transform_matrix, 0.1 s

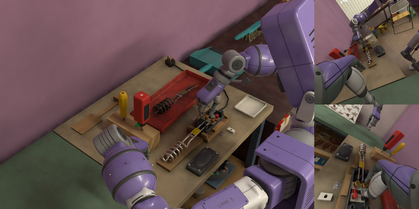R 483 -92 904, -1 0 -100, 28 96 0, 10, tips 15 30 124, 16 65 125, 7 44 64, -10 42 57. L 435 324 984, 1 0 -100, -23 97 0, 66, tips 15 8 124, 16 -102 125, 6 -43 74, -10 -40 66. Base. Camera -154 909 1926, 51 -57 -64, -74 -68 2
right matrix: -0.960 0.278 -0.006 0.483 0.278 0.960 -0.002 -0.092 0.005 -0.004 -1.000 0.904; gripper: 0.010; thumb: 0.015 0.030 0.124; index: 0.016 0.065 0.125; middle: 0.007 0.044 0.064; ring: -0.010 0.042 0.057
left matrix: -0.974 -0.226 0.008 0.435 -0.226 0.974 -0.001 0.324 -0.008 -0.002 -1.000 0.984; gripper: 0.066; thumb: 0.015 0.008 0.124; index: 0.016 -0.102 0.125; middle: 0.006 -0.043 0.074; ring: -0.010 -0.040 0.066
base: 0.000 0.000 0.000

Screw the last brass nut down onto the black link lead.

right matrix: -0.985 -0.175 -0.007 0.483 -0.175 0.985 0.003 -0.092 0.007 0.004 -1.000 0.905; thumb: 0.014 0.030 0.124; middle: 0.007 0.044 0.070; ring: -0.010 0.041 0.061
left matrix: -0.974 -0.226 0.008 0.435 -0.226 0.974 0.001 0.324 -0.008 -0.001 -1.000 0.984; middle: 0.006 -0.044 0.074
